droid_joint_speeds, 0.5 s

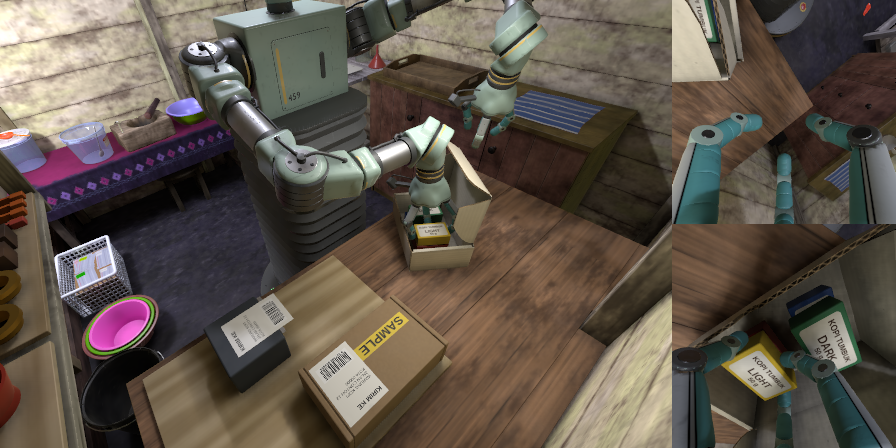R joints 74 5 -88 89 102 -101 31, 475 78 875, 7 10 -99, 10 99 11, 56, tips 0 -53 146, 2 2 146, -45 26 146. L joints 121 39 -128 105 145 -104 81, 439 285 1036, -22 22 -95, -97 6 24, 57, tips 0 37 147, 31 -18 146, -32 -18 146. Torso joints 397. Base. Camera 809 -439 1435, -60 42 -68, 62 78 -6

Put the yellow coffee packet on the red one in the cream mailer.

[0.00, 0.00, 0.00, 0.00, 0.00, 0.00, 0.00, 0.43, 0.000, -0.033, 0.000, 0.049, 0.028, 0.002, -0.031, 0.017, 0.000, 0.00, 0.00, 0.00, 0.00, 0.00, 0.00, 0.00, 0.60, 0.000, 0.000, 0.000, 0.000, 0.000, 0.000, 0.000, 0.000, 0.000, 0.000, 0.000, 0.000, 0.000]
